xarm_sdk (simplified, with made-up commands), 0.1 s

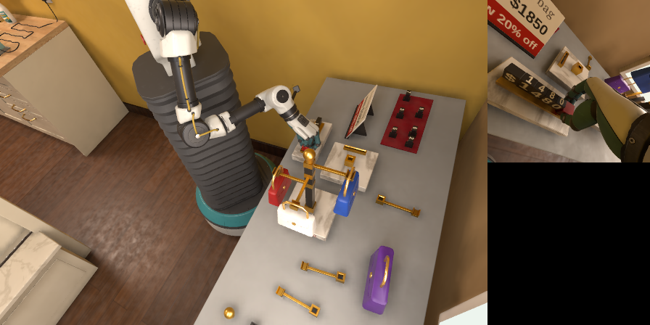R 281 -411 63, -10 -9 -99, 60 -80 1, 20, tips 14 28 124, 22 62 126, 7 63 124, -10 43 56, -22 42 51. Base. Camera -46 -1030 930, 8 61 -79, 91 -36 -19
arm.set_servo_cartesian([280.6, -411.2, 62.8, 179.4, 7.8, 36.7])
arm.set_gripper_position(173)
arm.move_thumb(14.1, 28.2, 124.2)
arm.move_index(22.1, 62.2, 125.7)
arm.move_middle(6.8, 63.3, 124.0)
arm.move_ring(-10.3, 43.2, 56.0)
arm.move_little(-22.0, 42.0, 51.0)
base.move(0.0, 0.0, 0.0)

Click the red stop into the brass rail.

arm.set_servo_cartesian([277.1, -411.9, 42.1, 180.0, 7.8, 36.7])
arm.set_gripper_position(40)
arm.move_thumb(18.9, 64.5, 108.3)
arm.move_index(20.3, 42.6, 117.8)
arm.move_middle(5.2, 48.6, 117.4)
arm.move_ring(-10.4, 43.4, 55.6)
arm.move_little(-21.3, 41.1, 51.6)
base.move(-0.1, 0.1, 0.0)
